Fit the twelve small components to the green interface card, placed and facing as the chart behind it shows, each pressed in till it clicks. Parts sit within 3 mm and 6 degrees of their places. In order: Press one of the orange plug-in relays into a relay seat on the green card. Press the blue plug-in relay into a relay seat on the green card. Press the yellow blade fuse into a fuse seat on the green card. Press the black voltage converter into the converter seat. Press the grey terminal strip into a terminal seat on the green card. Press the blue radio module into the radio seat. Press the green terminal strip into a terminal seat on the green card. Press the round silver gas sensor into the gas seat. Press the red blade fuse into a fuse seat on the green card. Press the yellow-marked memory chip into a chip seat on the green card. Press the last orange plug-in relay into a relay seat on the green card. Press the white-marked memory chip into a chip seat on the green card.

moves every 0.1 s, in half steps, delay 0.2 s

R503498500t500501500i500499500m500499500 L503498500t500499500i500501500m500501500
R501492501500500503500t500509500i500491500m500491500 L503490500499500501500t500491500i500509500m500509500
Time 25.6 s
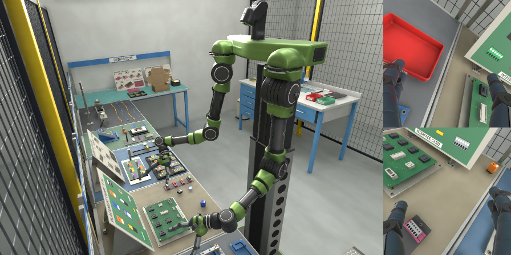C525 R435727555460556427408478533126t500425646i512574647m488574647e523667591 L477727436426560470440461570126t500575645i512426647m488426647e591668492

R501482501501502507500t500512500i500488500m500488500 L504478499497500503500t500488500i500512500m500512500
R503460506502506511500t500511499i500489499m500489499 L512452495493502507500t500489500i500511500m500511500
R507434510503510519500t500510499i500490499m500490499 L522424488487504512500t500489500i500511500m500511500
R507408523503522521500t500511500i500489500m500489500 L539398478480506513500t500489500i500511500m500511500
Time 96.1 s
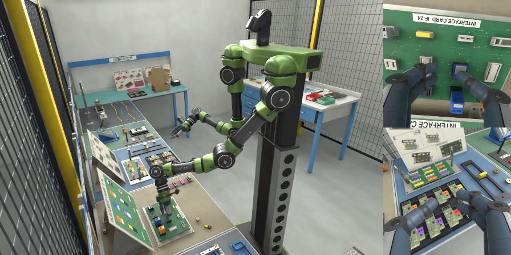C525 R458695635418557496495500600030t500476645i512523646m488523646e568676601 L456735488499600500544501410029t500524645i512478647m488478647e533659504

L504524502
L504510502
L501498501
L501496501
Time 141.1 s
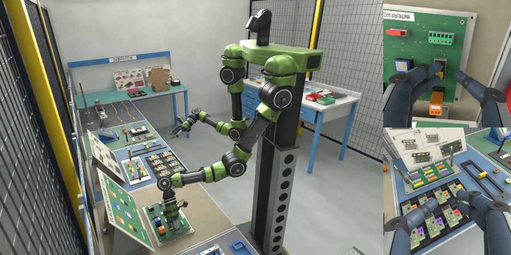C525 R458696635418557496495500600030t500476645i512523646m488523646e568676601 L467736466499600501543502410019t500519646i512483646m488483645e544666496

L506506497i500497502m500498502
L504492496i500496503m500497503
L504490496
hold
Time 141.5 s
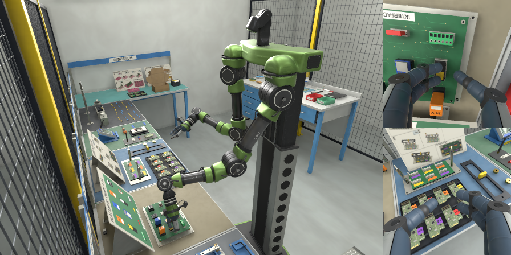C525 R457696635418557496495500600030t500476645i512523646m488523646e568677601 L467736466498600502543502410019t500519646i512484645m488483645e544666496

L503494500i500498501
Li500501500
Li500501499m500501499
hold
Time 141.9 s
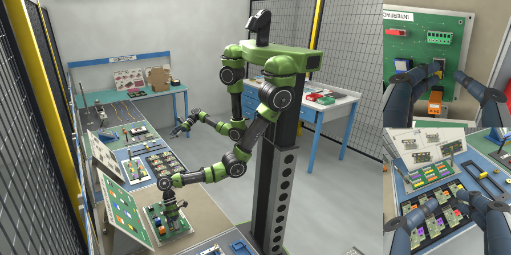C525 R457696634418557496495500600030t500476645i512523646m488523646e568677601 L467736466499600501543502410022t500519646i512480648m488481648e544666496

L501496499t500503500i500497499m500497499
L504484499500502503500t500507500i500493500m500493500
L513464494498506504500
L542440478493520501500m500496500
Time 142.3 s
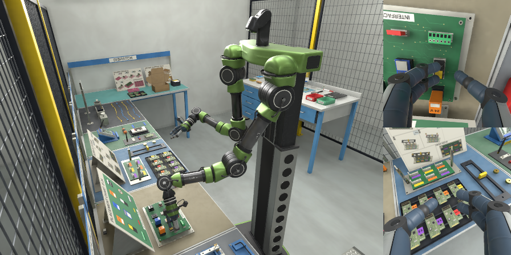C525 R457696634418557496495500600030t500476645i512523646m488523646e568677601 L467735466499600501543501410024t500521646i512480647m488480647e544666496

L576420461488534492500
L603414447484544479500
L616416438483548467500
L624424434485548454500
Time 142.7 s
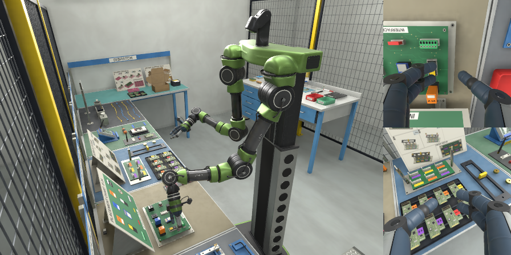C525 R457696635418557496495500600030t500476645i512523646m488523646e568677601 L474726462500600497533498405034t500526646i512475647m488475647e551670496

L625432433487546444500
L625440433489540434500
L624446431491536427500
L624452431494530422500
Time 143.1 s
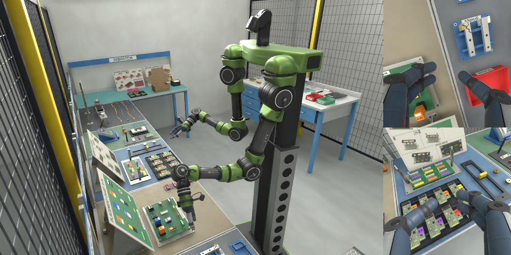C525 R457696634418557496495500600030t500476645i512523646m488523646e568677601 L493714452522597487505486401034t500526646i512475647m488475647e563674497

L622460433500526419500
L612472436505518420500
L598484444508512425500
L574496457509506441500
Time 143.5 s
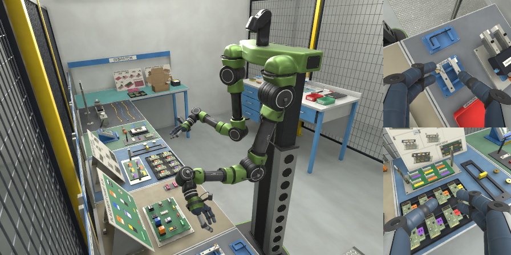C525 R457696634418557496495500600030t500476645i512523646m488523646e568677601 L514706441556580479482487402034t500526646i512475647m488475647e567675496

L552502471506504459500
L529504484505502476500
hold
hold
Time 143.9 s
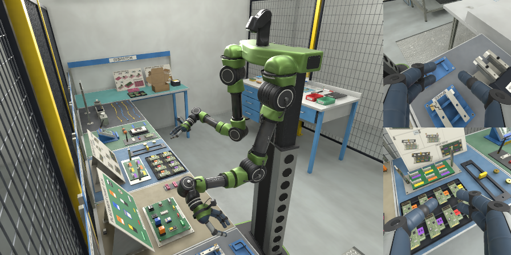C525 R457696634418557496495500600030t500476645i512523646m488523646e568677601 L526705434578560480476498403034t500526646i512475647m488475647e567675495

hold
L503500500
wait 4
L503500500
hold
hold
L501500501 B501498497
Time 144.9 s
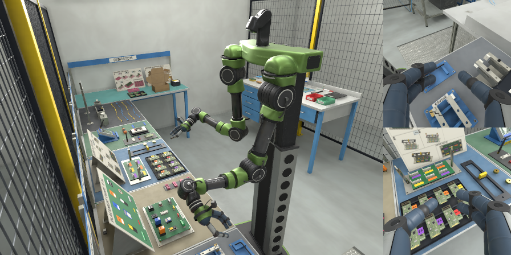C525 R457696634418557496495500600030t500476645i512523646m488523646e568677601 L527705434580557480476500403034t500526646i512475647m488475647e567675494

B504494489
B509487476
B514479464
B517472453
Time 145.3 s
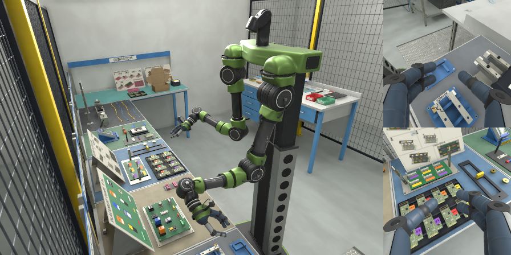C525 R458695638418557498497500600030t500476645i512523646m488523646e568677602 L523706436579557478473500404034t500526646i512475647m488475647e565675496

B520467443
B523463434
B525459429
B526457425
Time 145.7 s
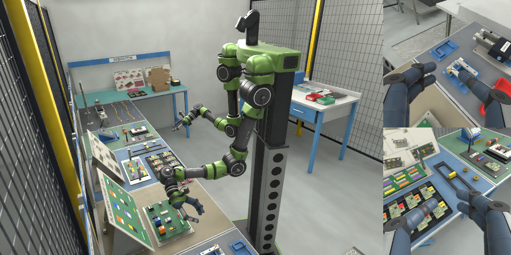C525 R460696669419557510512500599030t500476645i512523646m488523646e564677614 L493706459575557467459500409034t500526646i512475647m488475647e546674509

B526456424
B526457424
B525458427
B523461432
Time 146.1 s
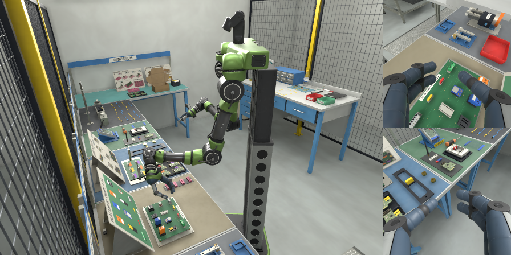C525 R472696711423557528534500594030t500476645i512523646m488523646e561677634 L457706499566557451440500420034t500526646i512475647m488475647e521675536

B521465439
B518470448
B515477458
B511484470
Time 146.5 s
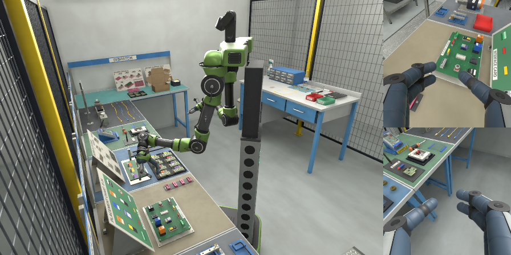C525 R490696746430558542552500585030t500476645i512523646m488523646e563677653 L434705541554557438425500434034t500526646i512475647m488475647e503675565

B506491483
hold
R502496493
hold
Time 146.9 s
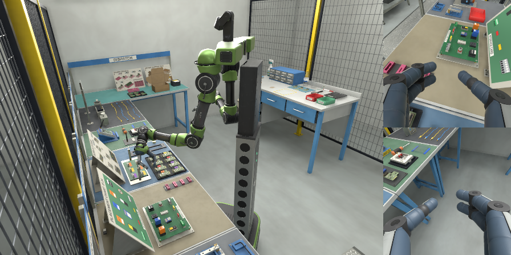C525 R499696758433557548558500581030t500476645i512523646m488523646e565677661 L427705559549557434420500440034t500526646i512475647m488475647e497675580

hold
hold
hold
hold
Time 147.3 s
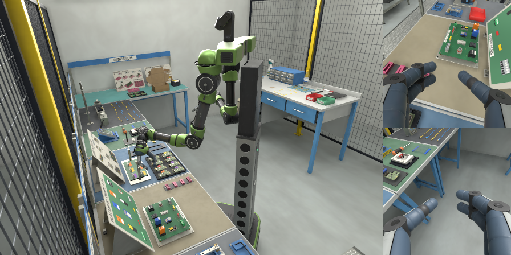C525 R499695757433557548558500581030t500476645i512523646m488523646e565677662 L428706557550557435420500440034t500526646i512475647m488475647e497675580

hold
hold
hold
hold
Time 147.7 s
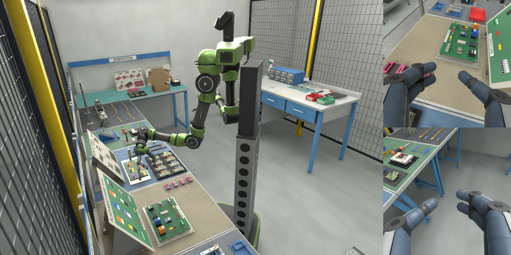C525 R499696758434557548558500581030t500476645i512523646m488523646e565677662 L428706558550557435420500440034t500526646i512475647m488475647e497675580

hold
L492500497499500499500t500498500i500502500m500502500
L482502492497500497500t500497499i500502499m500502499
L460506485493504495500t500498500i500502500m500502500
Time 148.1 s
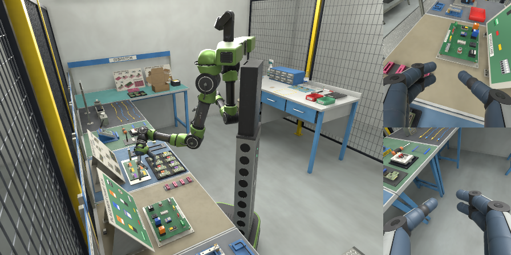C525 R499696757434557548558500581030t500476645i512523646m488523646e565677662 L428706558550557435420500440034t500526646i512475647m488475647e497675580

L440512479486510494500
L418516472479524495500
L403520467473536497500
L396520465472548499500
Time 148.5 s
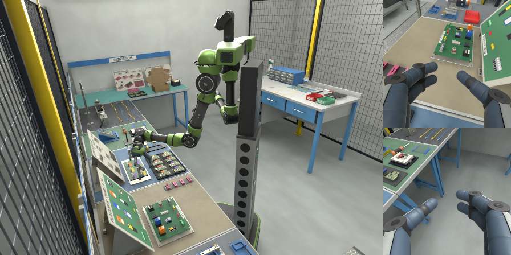C525 R499696757433557548558500581030t500476645i512523646m488523646e565677662 L421707555549552431419500442030t500524645i512477647m488477647e492673581

L393520465470556500500
L391520463472558499500
L391520463473554494500
L397516464481544491500
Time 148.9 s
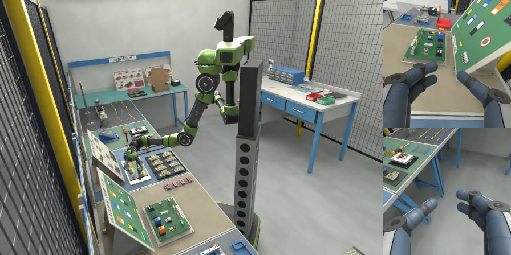C525 R499696757434557548558500581030t500476645i512523646m488523646e565677662 L403710549531539413407493464030t500524646i512477647m488477647e485670582

L408512467485532487500
L429508475491520487500
L451504482
L475500490497504494500
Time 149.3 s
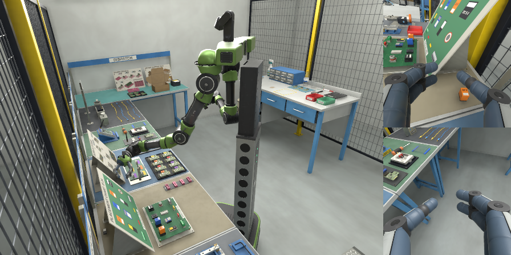C525 R499696757433557548558500581030t500476645i512523646m488523646e565677662 L387712543512528405401496486030t500524646i512477647m488477647e478667582

hold
hold
L501498499
hold
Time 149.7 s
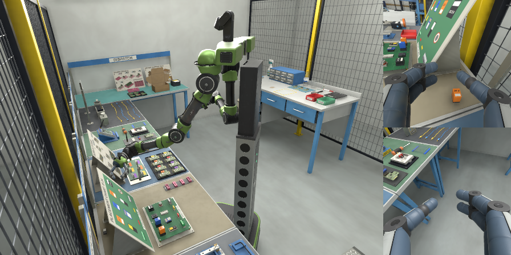C525 R499696757434557548558500581030t500476645i512523646m488523646e565677662 L382712542510525404401500489030t500524646i512477647m488477647e472664582

hold
L502504496506500500500
L500508492511498503500
L500516479525494507500
L497524470536490510500
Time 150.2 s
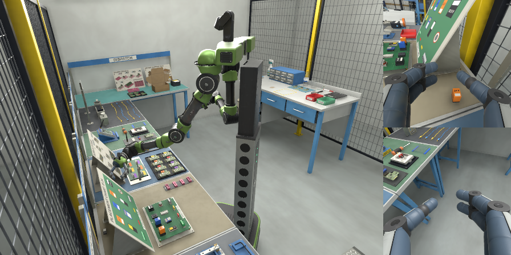C525 R499696757434557548558500581030t500476645i512523646m488523646e565677662 L382713541510527404401500489030t500524646i512477647m488477647e472664582

L495534462547486514500
L492542456556484517500
L485548457562484514500
L478552461560486510500
